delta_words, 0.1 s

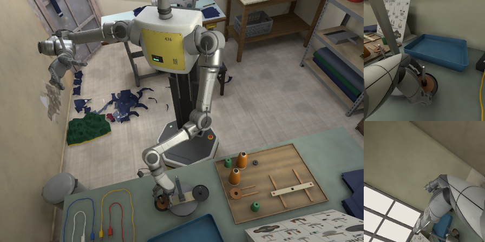R -470 498 655, 82 -8 -57, -57 5 -82, 104, tips 9 -10 133, 25 112 135, 7 113 135, -11 113 131. L -191 1056 332, -28 84 -47, -89 -4 46, 35, tips 13 -16 131, 18 -86 135, 7 -48 67, -11 -46 61. Base. Camera 1104, -7 79 61, 100 9 0

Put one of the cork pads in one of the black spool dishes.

R near 1 tipaway 0 L right 3 up 4 away 4 tipaway 0 open 12t499507500i499491499m500500500r500500500 B500500500
